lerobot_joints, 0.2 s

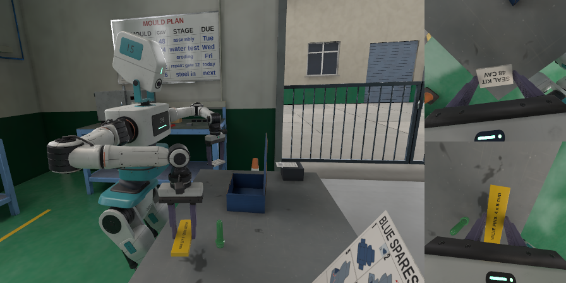R joints 103 85 -107 108 -90 85 -75, 380 -446 83, 0 0 -100, -99 -15 0, 49. L joints 94 66 -98 127 -92 86 -152, 357 271 87, 0 1 -100, -53 -85 -1, 99. Torso joints 318. Base. Camera 610 -1092 544, -19 95 -23, 98 19 -4
{"right_j1.pos": 102.6, "right_j2.pos": 84.6, "right_j3.pos": -107.2, "right_j4.pos": 108.4, "right_j5.pos": -90.3, "right_j6.pos": 85.3, "right_j7.pos": -74.8, "right_grip.pos": 39, "left_j1.pos": 93.7, "left_j2.pos": 66.5, "left_j3.pos": -97.7, "left_j4.pos": 126.8, "left_j5.pos": -91.6, "left_j6.pos": 86.3, "left_j7.pos": -151.6, "left_grip.pos": 77, "t1.pos": 317.9, "forward.pos": 0.0, "left.pos": 0.0, "turn_left.pos": 0.0}

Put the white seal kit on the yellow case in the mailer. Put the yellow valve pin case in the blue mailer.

{"right_j1.pos": 102.3, "right_j2.pos": 82.4, "right_j3.pos": -106.6, "right_j4.pos": 109.2, "right_j5.pos": -89.9, "right_j6.pos": 85.4, "right_j7.pos": -71.5, "right_grip.pos": 31, "left_j1.pos": 93.6, "left_j2.pos": 66.5, "left_j3.pos": -97.7, "left_j4.pos": 126.7, "left_j5.pos": -91.6, "left_j6.pos": 86.3, "left_j7.pos": -151.7, "left_grip.pos": 73, "t1.pos": 318.0, "forward.pos": 0.1, "left.pos": 0.0, "turn_left.pos": 0.0}
